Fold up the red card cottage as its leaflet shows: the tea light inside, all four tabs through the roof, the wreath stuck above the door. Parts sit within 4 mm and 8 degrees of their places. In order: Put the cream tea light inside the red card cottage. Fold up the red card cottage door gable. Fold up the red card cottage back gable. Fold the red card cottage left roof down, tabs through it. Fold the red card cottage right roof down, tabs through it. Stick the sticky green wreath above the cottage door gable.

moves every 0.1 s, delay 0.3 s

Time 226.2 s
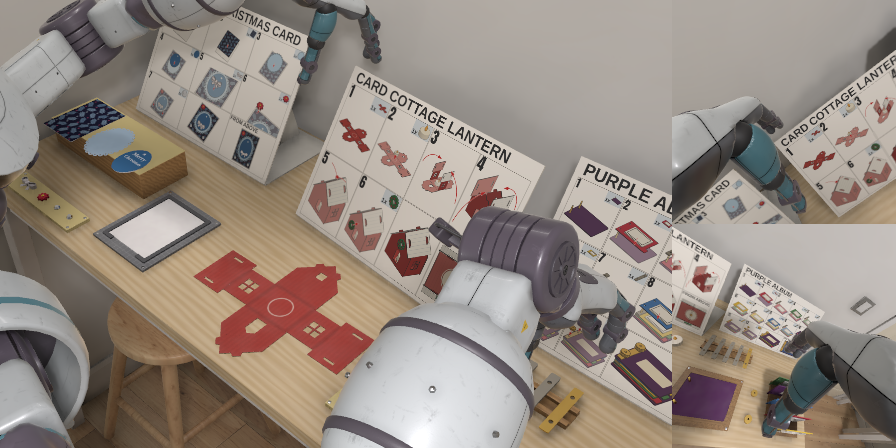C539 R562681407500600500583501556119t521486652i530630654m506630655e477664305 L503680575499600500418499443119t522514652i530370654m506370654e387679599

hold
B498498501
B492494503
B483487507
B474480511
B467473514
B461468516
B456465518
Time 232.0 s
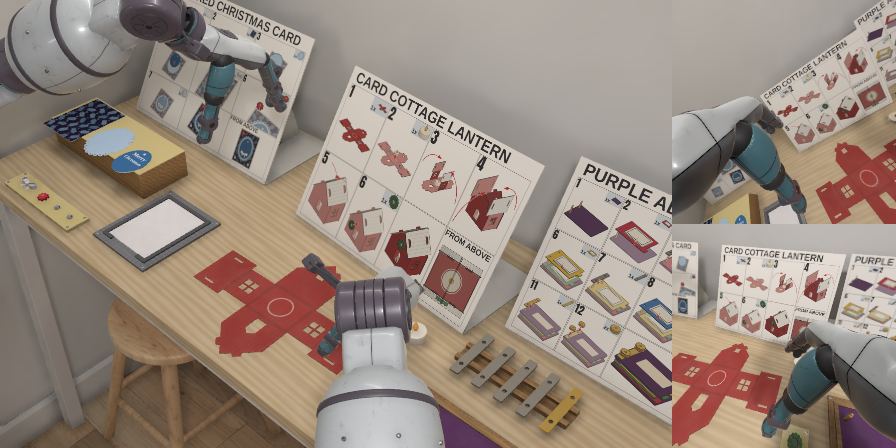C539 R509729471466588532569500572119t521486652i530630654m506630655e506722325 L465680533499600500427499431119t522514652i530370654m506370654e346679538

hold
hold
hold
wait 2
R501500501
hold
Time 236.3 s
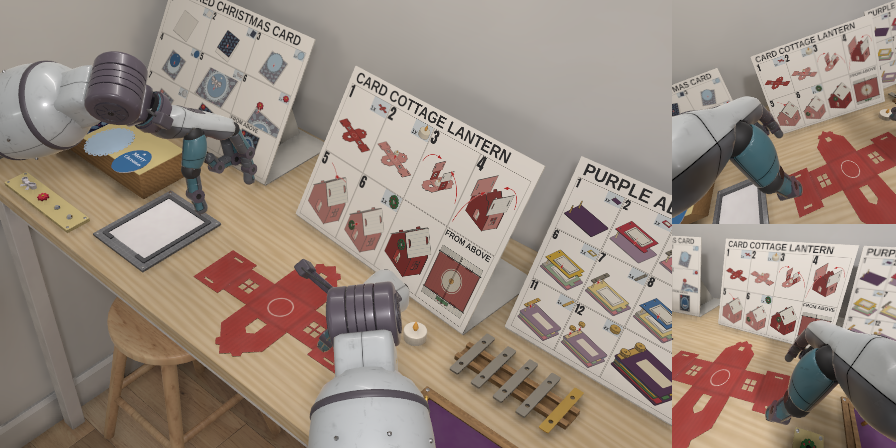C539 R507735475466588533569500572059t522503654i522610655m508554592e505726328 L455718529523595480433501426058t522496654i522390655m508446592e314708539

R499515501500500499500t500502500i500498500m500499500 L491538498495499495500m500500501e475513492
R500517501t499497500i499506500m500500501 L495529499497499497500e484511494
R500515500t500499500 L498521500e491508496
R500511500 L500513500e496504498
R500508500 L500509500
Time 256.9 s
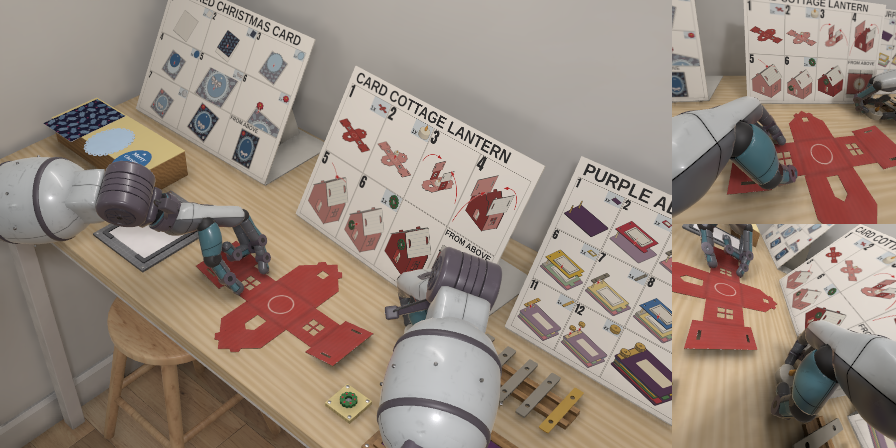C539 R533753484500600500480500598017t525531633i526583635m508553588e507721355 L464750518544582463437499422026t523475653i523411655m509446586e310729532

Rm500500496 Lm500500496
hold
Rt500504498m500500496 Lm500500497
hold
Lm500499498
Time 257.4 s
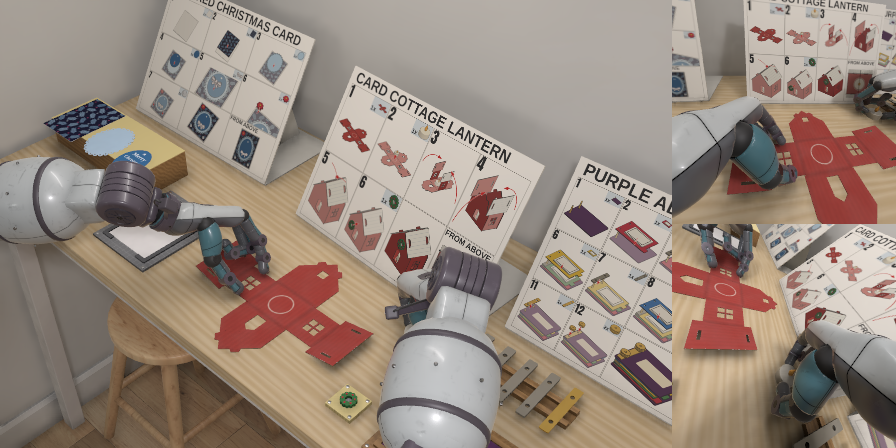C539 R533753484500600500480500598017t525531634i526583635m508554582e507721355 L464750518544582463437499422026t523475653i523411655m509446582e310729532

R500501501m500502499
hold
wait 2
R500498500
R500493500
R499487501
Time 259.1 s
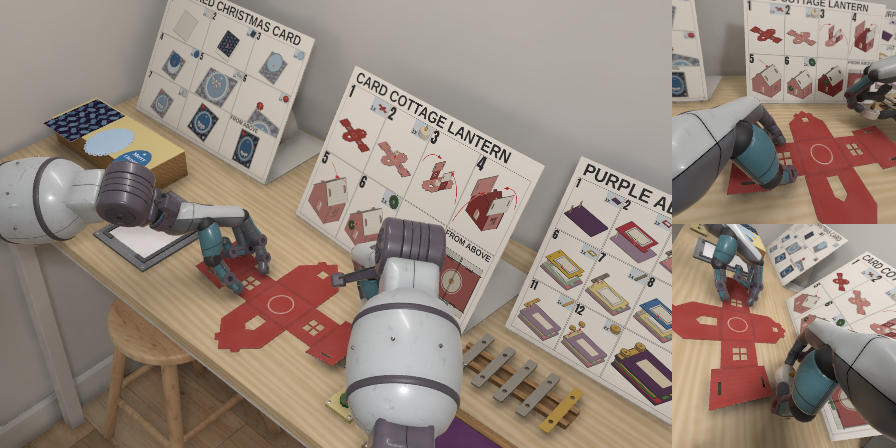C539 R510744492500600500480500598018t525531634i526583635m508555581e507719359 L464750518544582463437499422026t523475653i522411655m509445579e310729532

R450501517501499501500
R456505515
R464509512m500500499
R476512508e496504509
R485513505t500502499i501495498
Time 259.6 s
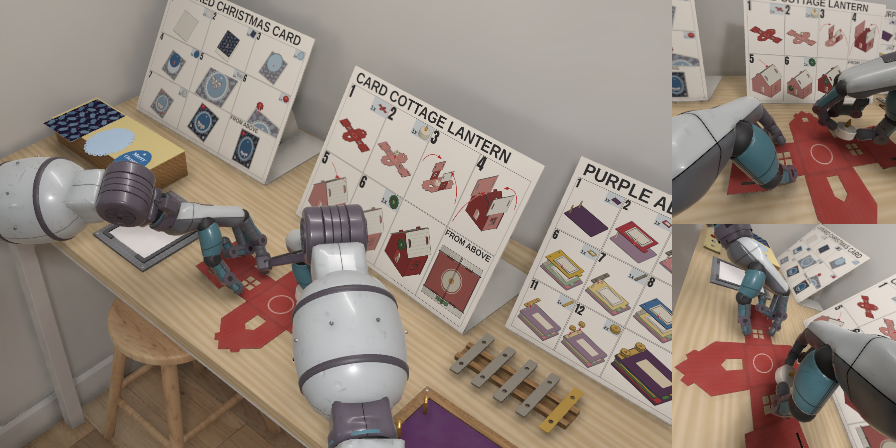C539 R485745500500600500480500598017t525531634i526583636m508555579e505722367 L464750518544582463437499422026t523475653i523411655m509445579e310729532

R494511502m500500501
R498509501t499501499i500496498m500500503
R501505500
R501503500m500500503
hold
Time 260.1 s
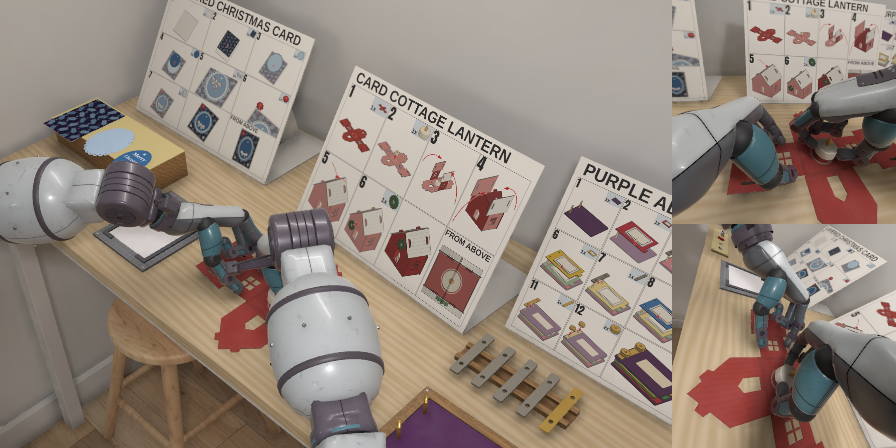C539 R478750503500600501480499598017t525531634i526583635m509555580e503725370 L464750518544582463437499422026t523475653i522411655m509445579e310729532

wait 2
R500501501
R501502502
R501503502
R500503501
R500504501
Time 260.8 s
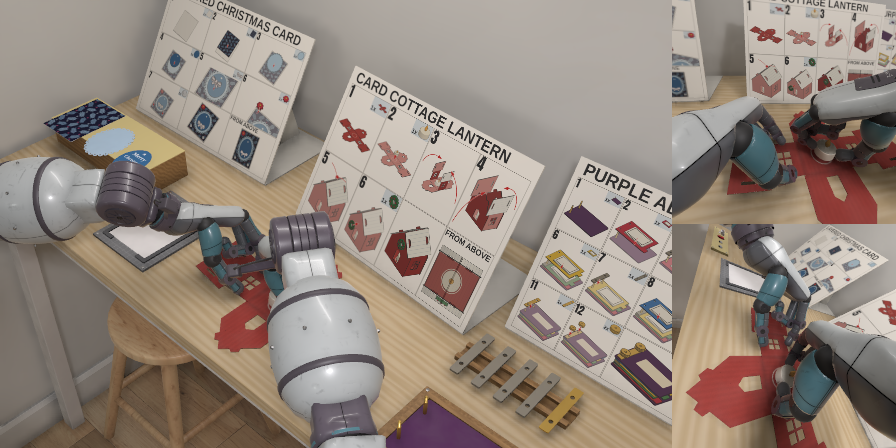C539 R478751503500600501480499598018t524531633i526583635m508555583e503725370 L464750518544582463437499422026t523475653i522411655m509445579e310729532

R500504501
R500504500
R500504500
R501505500
R500500500 L500500500500500500500
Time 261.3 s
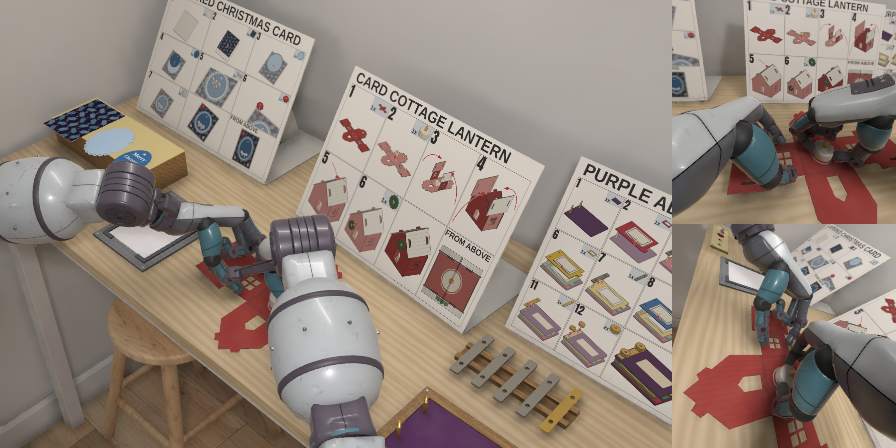C539 R478752503500600501479499598018t524531633i526583635m508555583e503726370 L464750518544582463437499422026t523475653i522411655m509445579e310729532

R500499501i501495499
hold
Rm500500499
Rt500502499
hold
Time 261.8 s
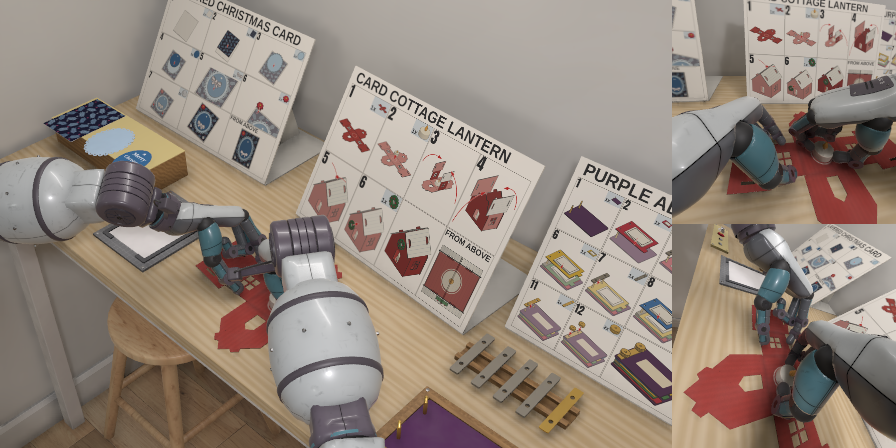C539 R478753503500600501480499598018t524531633i526583635m508555583e503726370 L464750518544582463437499422026t522475653i522411655m509445579e310729532

hold
R501500500t500501499i500498499 L500501500
Rt500499500i500500499 L500502500
Ri500501500
Rt500499500i500501500
Rt500499500i500501500
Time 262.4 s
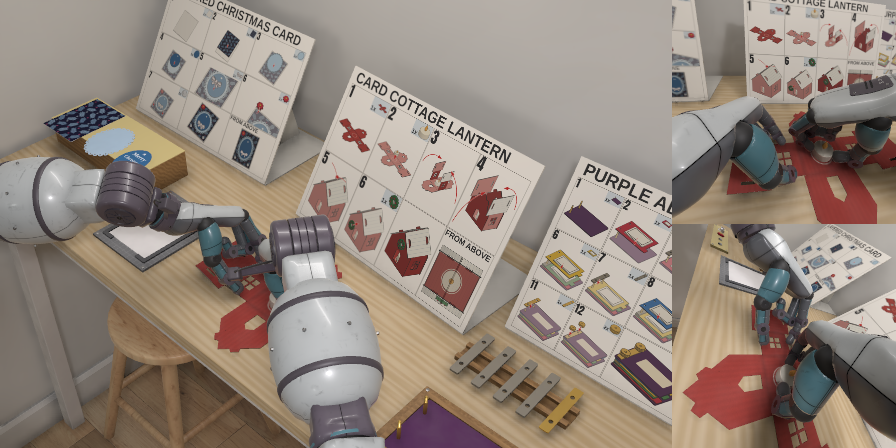C539 R478753503500600501480499598019t524531634i526584635m508555582e503726370 L464750518544582463437499422026t522475653i522411655m509445579e310729532

Rt500497500i500502500
Rt500494500i499506500m500500502
Rt500495500m500499506
Rt500499500m500499508
R500500500m500500507
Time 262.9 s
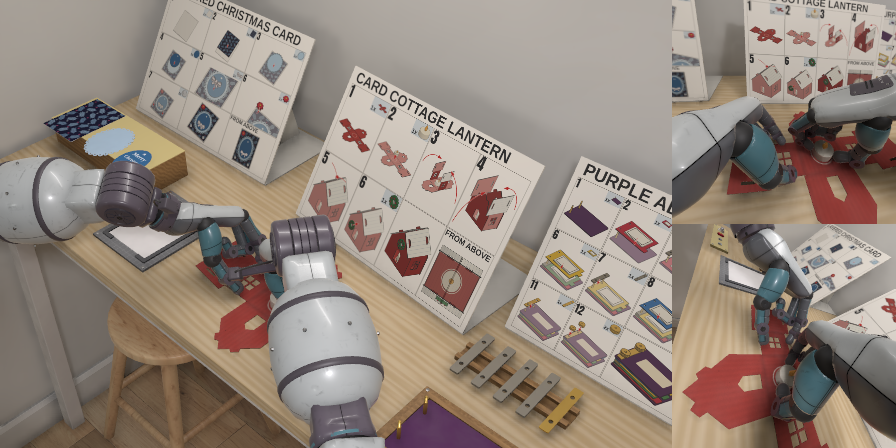C539 R478753503500600501480499598023t524527634i525587635m508555582e503726370 L464750518544582463437499422026t522475653i522411655m509445579e310729532

Rm500500505
R500500499m500500503
Rm500500502
R500500500
Rm500500501
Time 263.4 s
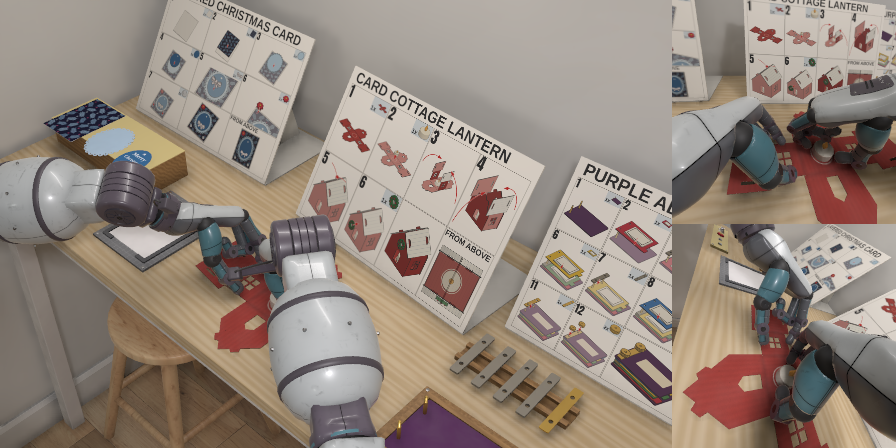C539 R478753503500600501480499598026t524526634i525591635m508554592e503726369 L464750518544582463437499422026t522475653i522411655m509445579e310729532

R500499500
R500496500
R500491500
R500485500
R498481498499498500500t500501500i500499500
R493481493499495501500t500503499i500497499m500500499
R488483487499491502500t500502500m500501500
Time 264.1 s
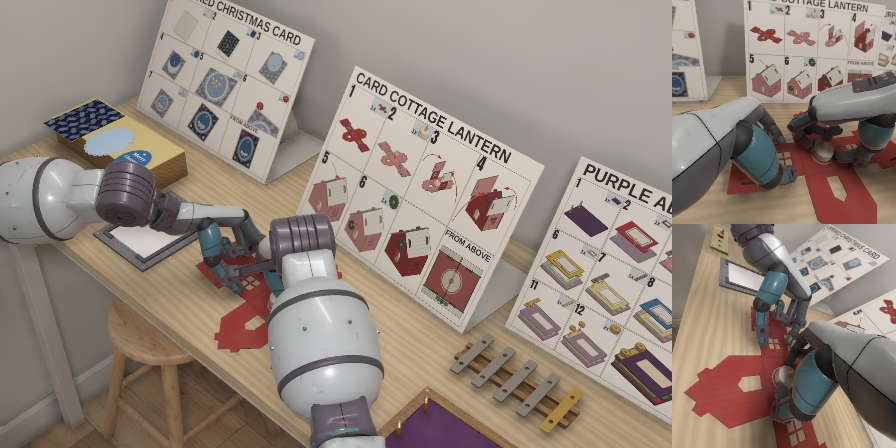C539 R478750503500600501480499598026t524526634i525591635m508554593e503725370 L464750518544582463437499422026t522475653i522411655m509445579e310729532

R481489479499486503500t500501500i500499500m500500501
R475495473498481504500t500502500i500498500m500500499
R470502468497477505500t500501500m500499500
R469504466497476506500t500504500i501495500e500506490
R470507468497477506500t500504500i501495500m500500501e499507491
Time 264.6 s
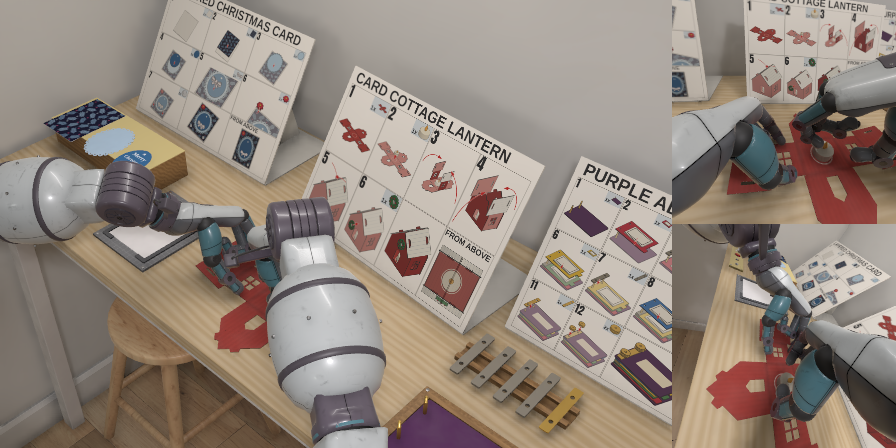C539 R472742497497600499465500594023t524528633i525588635m508555593e505723368 L464750518544582463437499422026t522475653i522411655m509445579e310729532

R474508472497480506500i501495500e498508494
R479512479497484505500i500495500e497510497
R486516485498489503500t500502500
R493518492498494502500t500502500
R498515497t500503500
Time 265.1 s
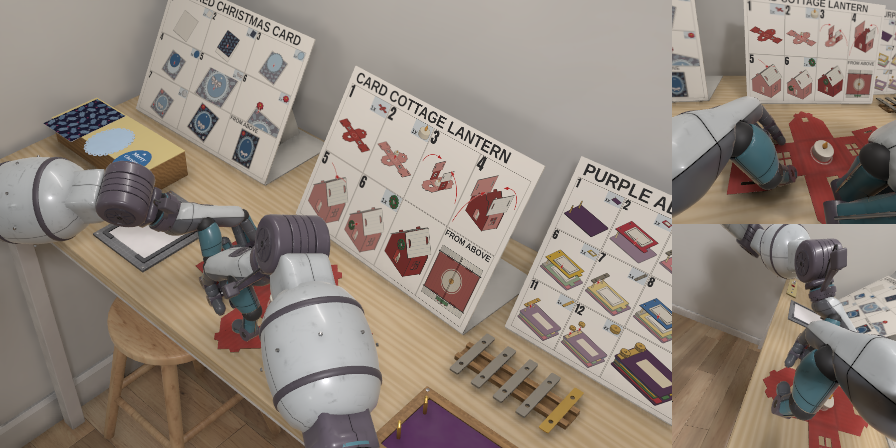C539 R457744481491599494433498574015t524533633i526582635m508554593e504727363 L464750518544582463437499422026t522475653i522411655m509445579e310729532

R499512500t500499500
R499508500t500501499i500497499m500500498
R500504500t500501500i500499500m500500499
Rt500501500
Rt500503499i500498499m500500499
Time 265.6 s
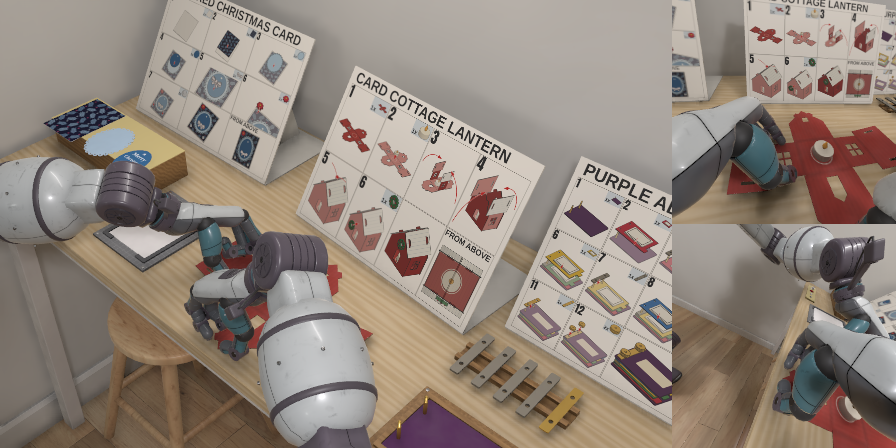C539 R454752478489599491428498569011t524535633i526579635m508554593e503731362 L464750518544582463437499422026t522475653i522411655m509445579e310729532

Rt500501500i500501500m500500501
Rt500501500
R500502501
R500505501501500500500
R500506501
R500505500
R500503500
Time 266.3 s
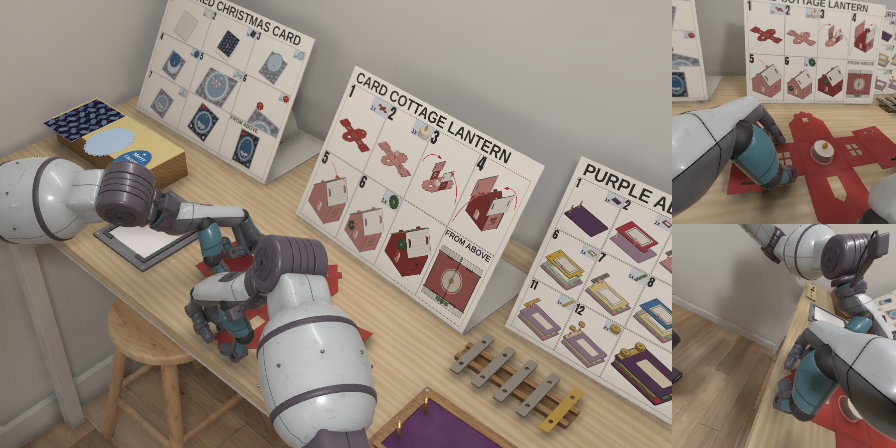C539 R454753478489599491428498569009t524537633i526579635m509554593e502731362 L464750518544582463437499422026t522475653i522411655m509445579e310729532

R500503500
hold
hold
hold
R500502500t499503501i500497501
Rt499504501i500496501
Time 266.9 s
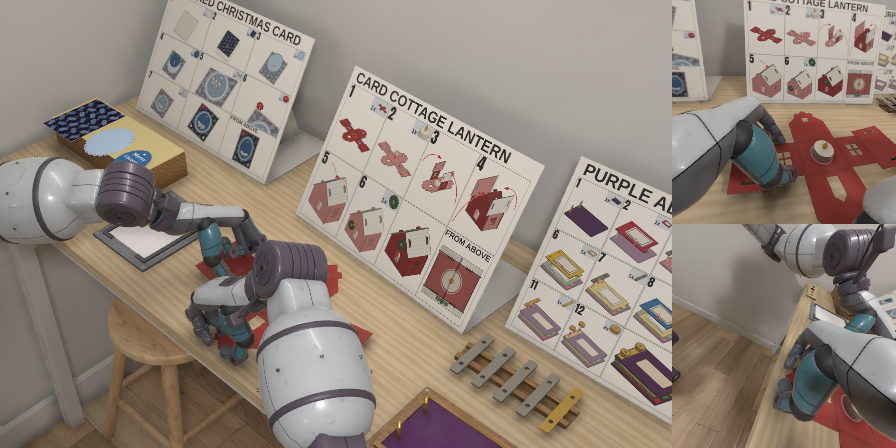C539 R454754478489599492428498569009t525537633i526579635m509554593e502732361 L464750518544582463437499422026t522475653i522411655m509445579e310729532

Ri501495500
Rt500503501i501495500
Rt500503500i500495500
R501502502i500495500
Rt500503500i500495500
R501499502t500503500i501495500
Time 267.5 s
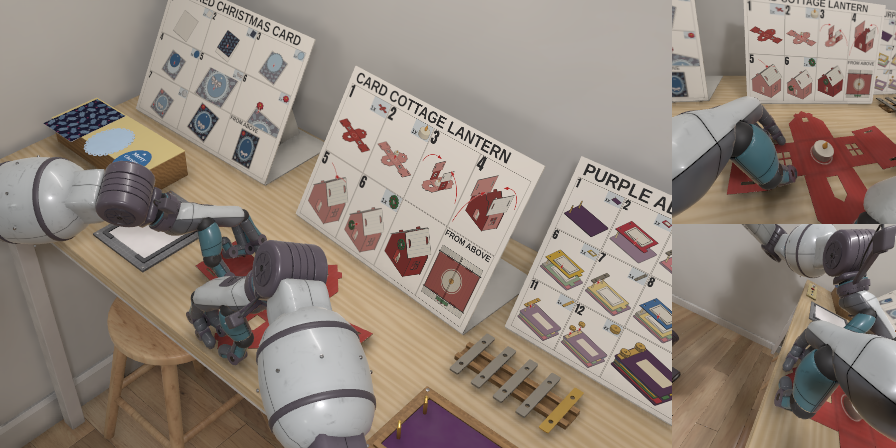C539 R455754478489599492428498569000t524543633i527571636m509554593e502732361 L464750518544582463437499422026t522475653i522411655m509445579e310729532

R501496501t500503500i501496500
R501493501t500500501i500500499
R502489501t500501499i500498498m500500499
R502486502t500503498i500497498m500499496 L500502500
R503486503
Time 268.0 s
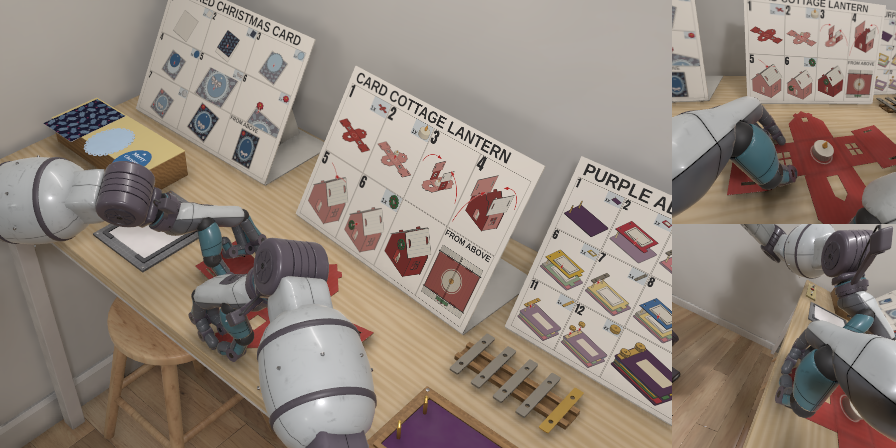C539 R455753479489599492428498569000t524545634i528567636m509554593e502731362 L464750518544582463438499422026t523475653i522411655m509445579e310729532

R501491502i500497499m500500496
Rt500502500m500500496
R500500500m500500496
Ri500498500m500500496
Rt500502499m500500496
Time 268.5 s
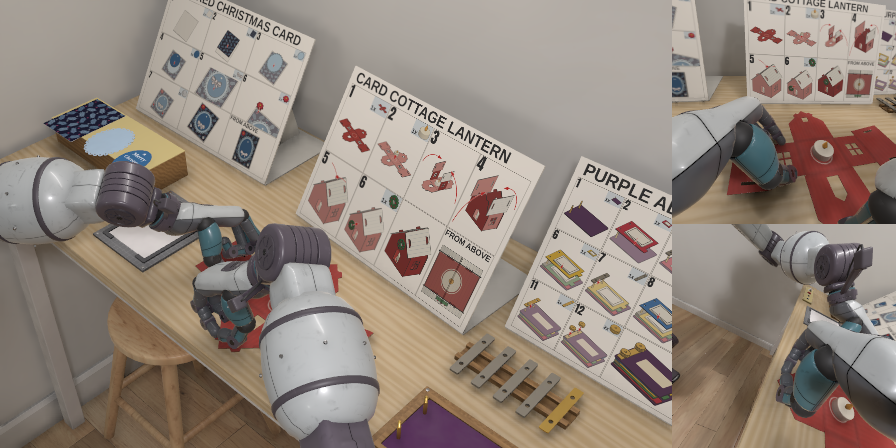C539 R456748479489599492428498569000t524547632i528564634m509554588e503729364 L464750518544582463438499422026t523475653i522411655m509445579e310729532

R500502500t500501500i500499500m500500498
R499504499500500501500t500497500i499506500m500500503
R499507498t500492501i498512500m500501506
R499508498t500491502i498514501m500500505
R499507499t500493501
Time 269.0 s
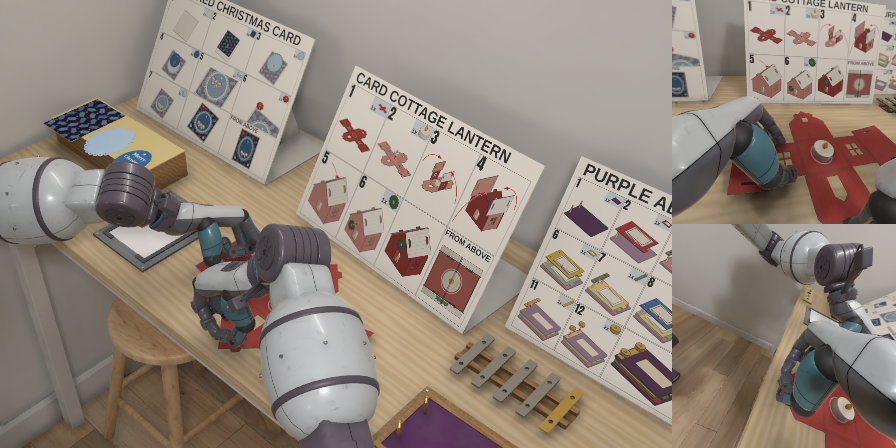C539 R455748479488599492428497569000t524547633i528565635m509554584e503730363 L464750518544582463438499422026t523475653i522411655m509445579e310729532

R498507499t500497500m500500503
R498507499i500501500m500500504
R499508498
R499506499
hold
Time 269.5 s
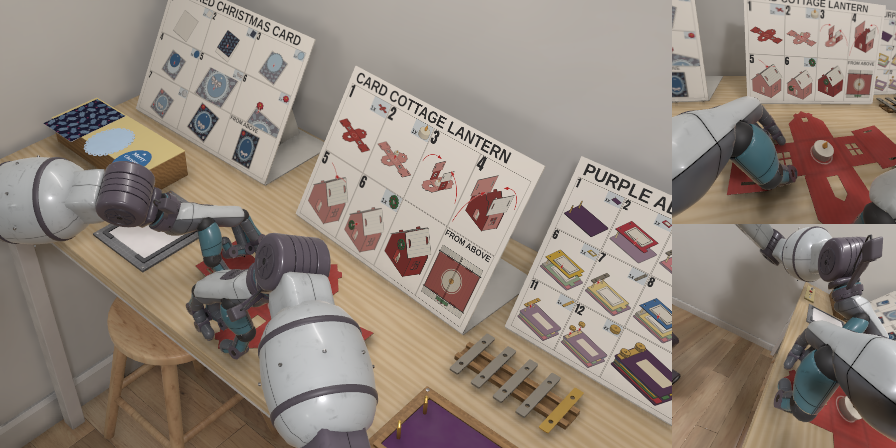C539 R455752478488599492428497569008t524538634i526579636m509554591e502732362 L464750518544582463437499422026t523475653i522411655m509445579e310729532

hold
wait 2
R500502500
R500503500
R500504500
hold
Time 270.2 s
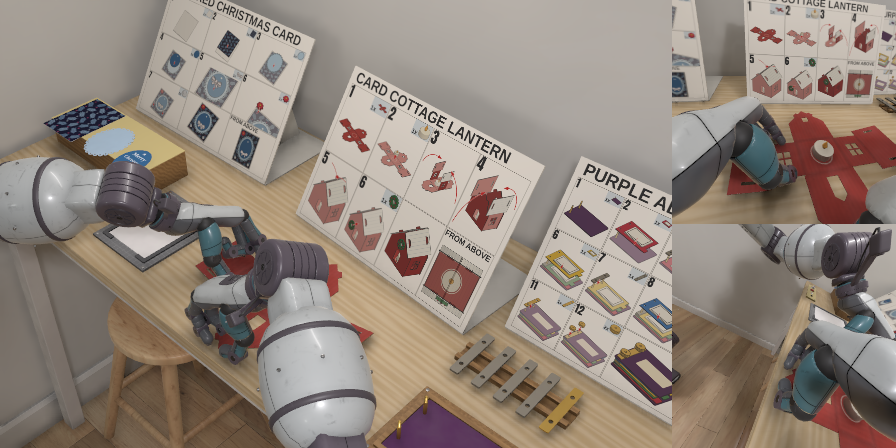C539 R454754478488599492428497569008t524538633i526579636m509554592e502732362 L464750518544582463437499422026t523475653i522411655m509445579e310729532

hold
R500502500t500499500
hold
hold
Rt500499501
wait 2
R501502501499500500500
R501502501498500499500
R501502501498500498500t500499502
Rt500498502
Rt499502501i500496500
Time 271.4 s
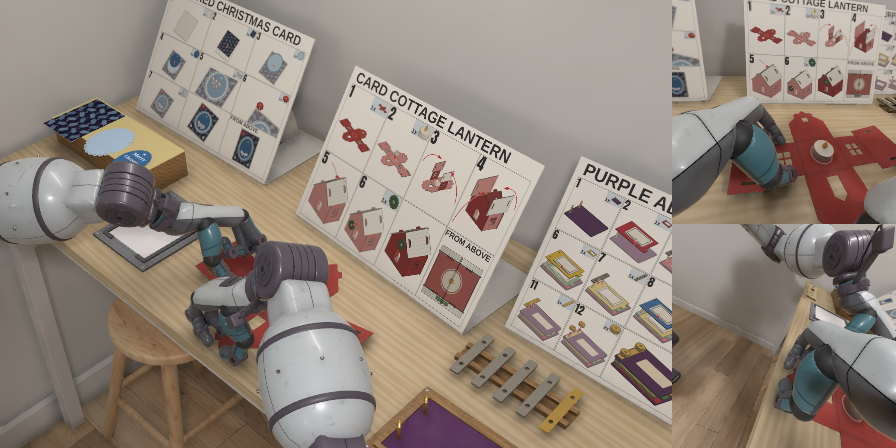C539 R454754478489599491428498569008t524538633i526579635m509554592e502732362 L464750518544582463438499422026t523475653i522411655m509445579e310729532

Rt499504500i500495500
Ri501495500
Rt500503500i501495500
Rt500502500i500495500
Rt500502500i500495500
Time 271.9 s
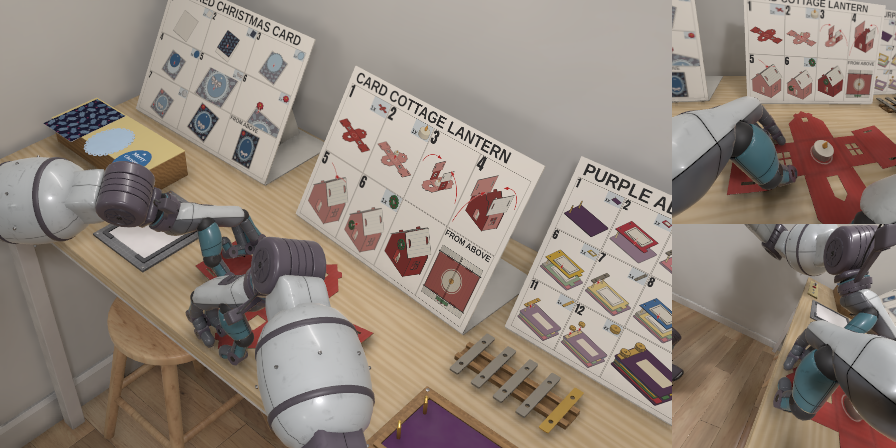C539 R455754478490599490428500569003t524541633i527575635m509554592e502732363 L464750518544582463437499422026t523475653i522411655m509445579e310729532

Rt500503500i500495500
Rt500503500i501495500
Rt500504500
R500503500
Rt500504501
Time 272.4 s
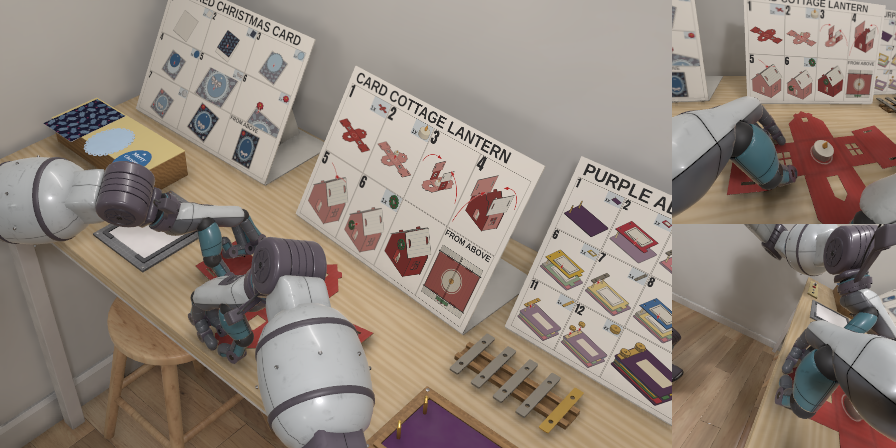C539 R455754478490599490428500569000t524544633i527568635m509554592e502732363 L464750518544582463437499422026t523475653i522411655m509445579e310729532

R500502500
Rt500503501
Rt500499500
Rt500501499i500497499m500500499
R500502501t500502498i500496498m500499496
hold
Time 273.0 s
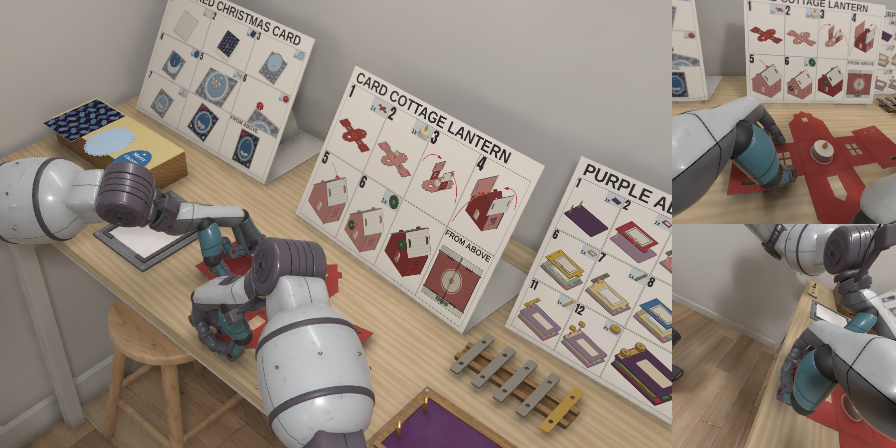C539 R455754478490599490428500569000t524549633i528566635m509554592e502732363 L464750518544582463437499422026t523475653i522411655m509445579e310729532

Rt501503499m500500496
Rm500500496
Rm500500496
Rm500500496
R501501500m500500496
Rm500501497
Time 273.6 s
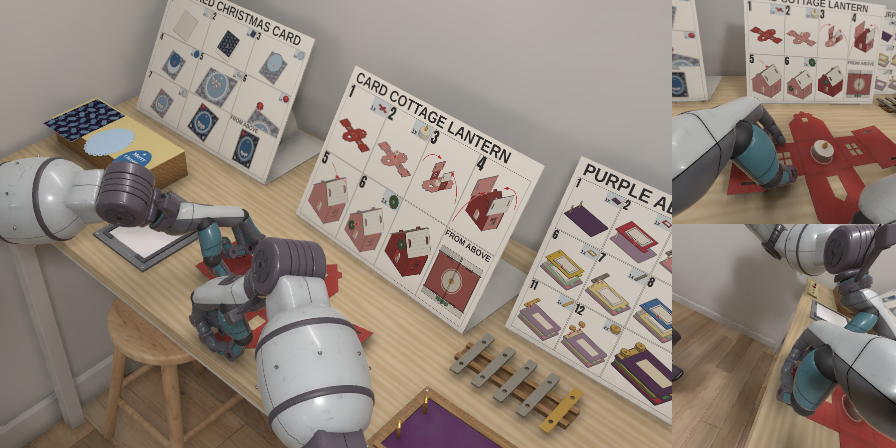C539 R455755478490599490428500569000t524549632i528564635m509553586e502732363 L464750518544582463437499422026t523475653i522411655m509445579e310729532

R502502501m500501498
R502502502m500502498
R502502502m500501499
R503502502
R503502502
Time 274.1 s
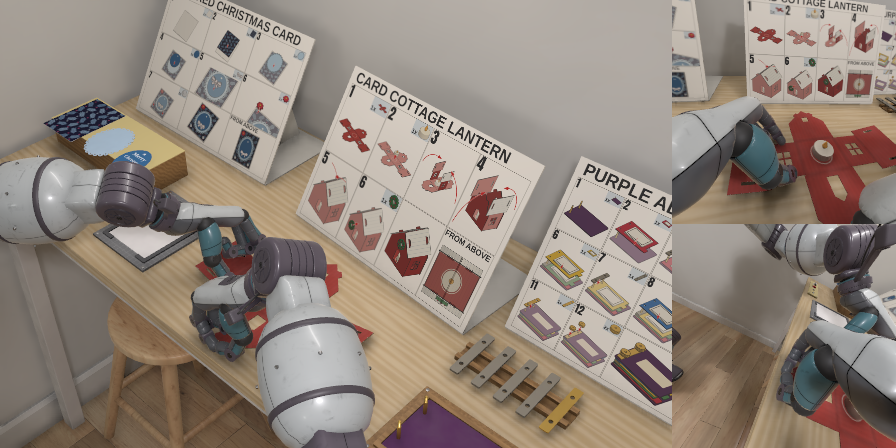C539 R455755478490599490428500569000t524549632i528564635m509554582e502732363 L464750518544582463438499422026t523475653i522411655m509445579e310729532

hold
hold
R502500502
R502498502501500500500
R502496502
R502494501
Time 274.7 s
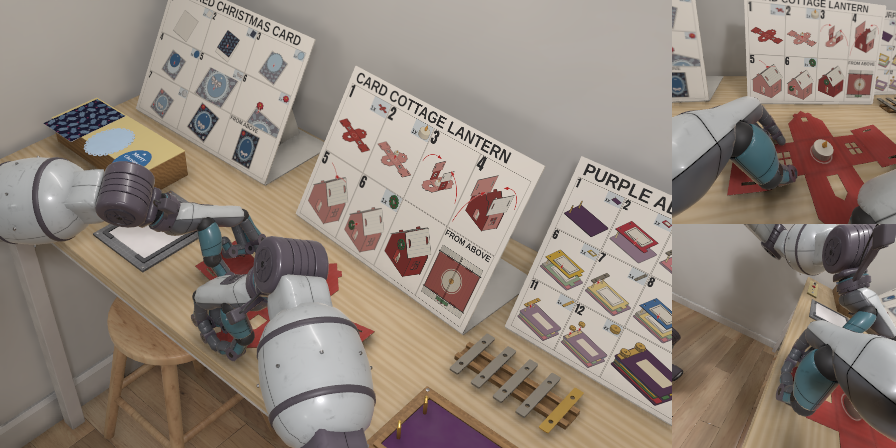C539 R455755479490599490428500569000t525548632i528564635m509555581e502732363 L464750518544582464438499422026t523474653i522411655m509445579e310729532

R502491501
R501490502
R502488503
R502488503
R502491502
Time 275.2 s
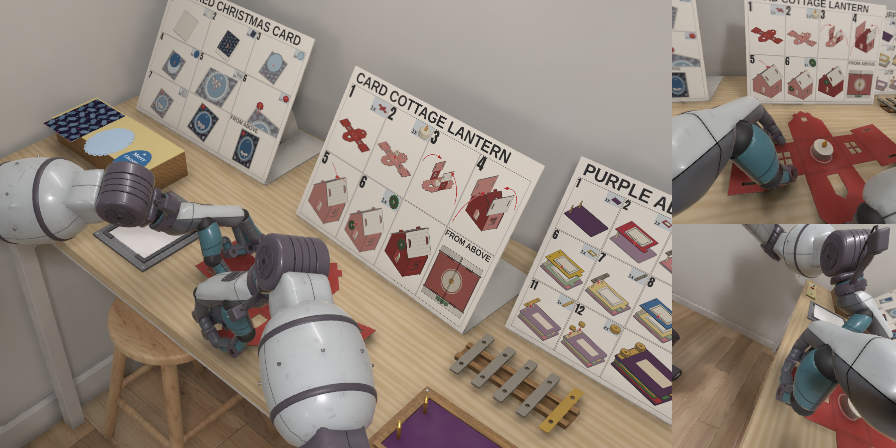C539 R456751479490599491428499569000t525548633i528564635m509555581e502731364 L464750518544582464438499422026t523474653i522411655m509445579e310729532

hold
R501500501
Rt500502499i500499499m500500501
Ri500498499
R501497501501500500500
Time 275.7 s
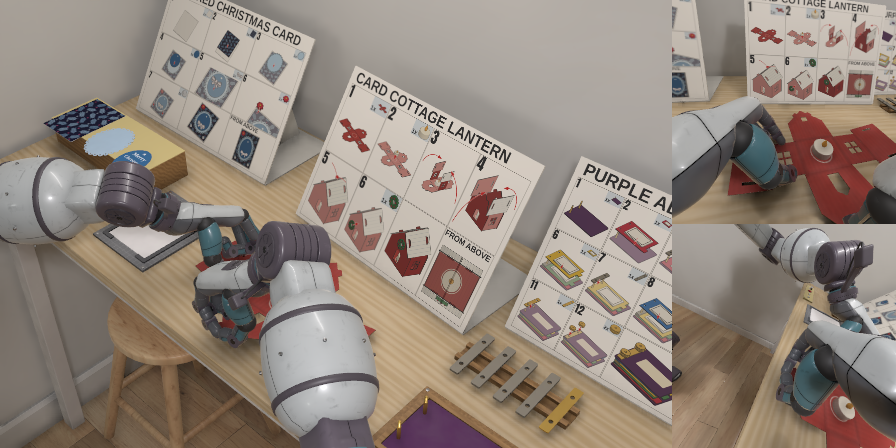C539 R456748480490599491428499569000t525548633i528564635m509555581e503729365 L464750518544582464438499422026t523474653i522411655m509445579e310729532

R502493502503500498500t500503499
R504487504507500495500
R505482506511500491500m500500499
R507479508514499489500
R509479510514499488500
R511482511513500488500t499502499e505489494
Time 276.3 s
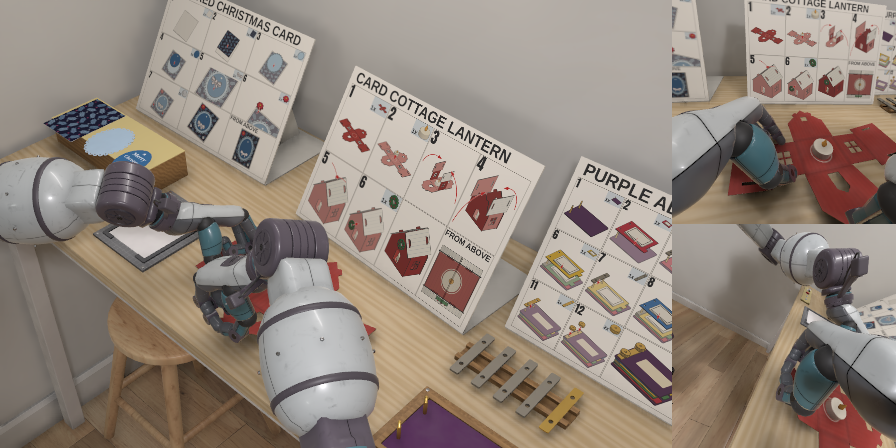C539 R458744481496600499428498569000t525548633i528564635m509555582e504728363 L464750518544582464438499422026t523474653i522410655m509445579e310729532

R512485513513500488500m500500501
R513488514513500488500i500499500m500500502
R514492515513500488500m500499503
R515495516513500488500
R515498517511500490500i500499500
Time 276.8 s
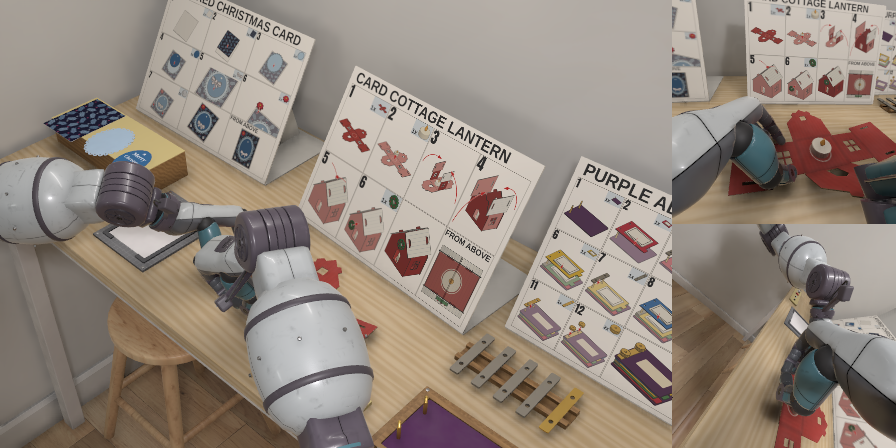C539 R464734488517596522427497568000t525549632i528563634m509555582e506723361 L464750518544582464438499422025t523473653i522410655m509445579e310729532

R515501517509500491500t500503499
R516504518507500493500i500498499m500501499
R516507517505500495500m500501498
R517508517504500498500
R515509515502500499500m500500498
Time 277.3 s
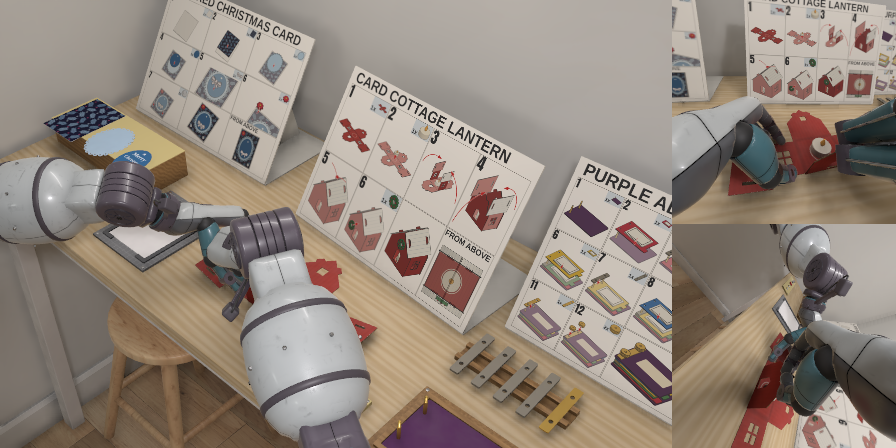C539 R472733497532587538426498568000t524549633i528564635m509554584e505725361 L464750518544582464438499422025t523473653i522410655m509445579e310729532

R512508512t501502499i500499499m500500499
R507505508m500500501
Rt501501499m500499503
hold
R500500500m500500502
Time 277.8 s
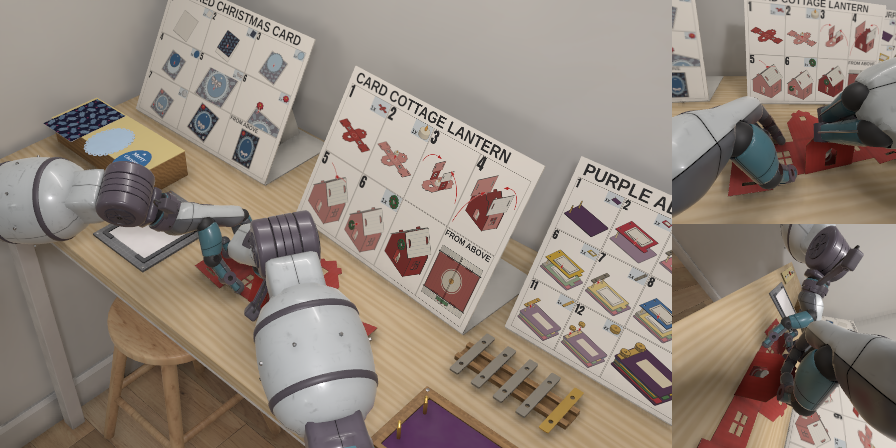C539 R479737504534585540426498567000t524548633i528565635m509555581e504727363 L464750518544582464438499422025t523473653i522410655m509445579e310729532

Ri500499500m500500501
Rm500500501
R500497500
R500492500
R501486501
R502482503499500501500
R507480508496500504500t501500500i500501500m500500502
